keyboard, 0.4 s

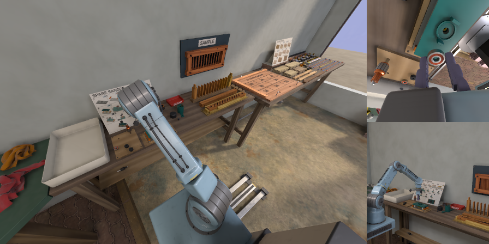R -230 587 586, 0 100 0, 95 0 -32, 28. Base. Camera 687, 0 70 72, 100 0 0

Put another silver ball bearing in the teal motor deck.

> d29 f25 w14 e7 x28
